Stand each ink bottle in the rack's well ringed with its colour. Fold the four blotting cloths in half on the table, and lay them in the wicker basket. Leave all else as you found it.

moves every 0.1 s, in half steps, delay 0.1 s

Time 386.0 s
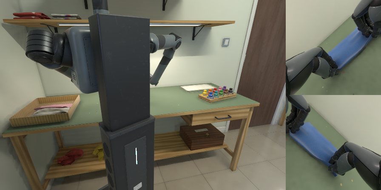C521 R496620559501600500469500595000t517535624i524551625m506548625r487548621e551504503 L453620547500600499507499400000t516465625i524449625m506449626r487449621e410546449

Rt504534484i499483491m500491495 L500502500t504467486i499516492m500507495
Lt505464483i498519491m500509495
Lt506465483
hold
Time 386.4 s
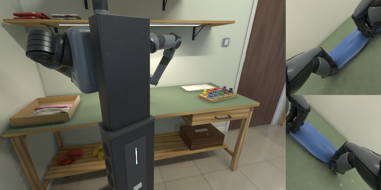C521 R496620559501600500469500595000t517538624i524551625m506550625r487547621e551504503 L453620547500600499507499400000t515460624i524448625m506448625r487452621e410546449

hold
R501496498 L499500497
R500492496499498502500 L499498497t506467484e490494504
R499486493 L498492495500498500500e481490505
R498482488 L498482490e472490505
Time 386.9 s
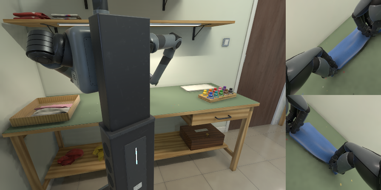C521 R496618559500600500468500595000t517538624i524551624m506550625r487547621e551502502 L453620547500600499507499400000t515460624i524447626m506448625r487452621e408545449

R497474486 L497474486e460484507
R495468481 L496468483e454476511
R495460481 L494462482e451468512
R493454482 L492454483500502500500e452464510
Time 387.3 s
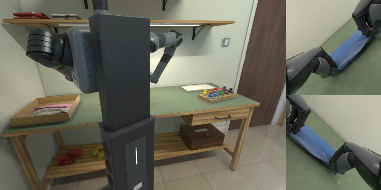C521 R496613555500600500468500595000t517538624i524551624m506550625r487547621e553496499 L453614544500600500508500400000t515460624i524447626m506448625r487452621e398540451

R490446483 L489444485e455474503
R488438482500502500500 L488436488e459480500
R485430485 L485432489e459476500
R481424488 L481424490e460468503
